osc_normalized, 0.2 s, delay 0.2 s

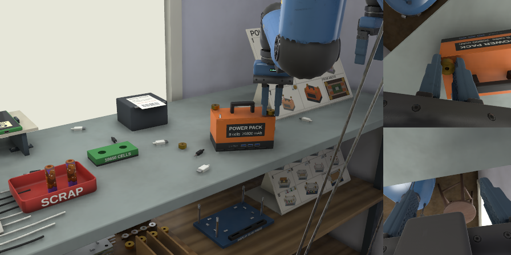R 351 -443 188, 0 0 -100, 0 -100 0, 94. L 359 -22 104, 0 0 -100, 75 66 0, 20. Base. Camera -272 706 417, 75 -56 -36, -60 -80 0

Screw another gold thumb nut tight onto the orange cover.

[0.000, 0.000, 0.000, 0.000, 0.000, 0.000, -1.00, 0.000, 0.000, 0.000, -0.001, 0.002, -0.711, 0.75, 0.000, 0.000, 0.000]
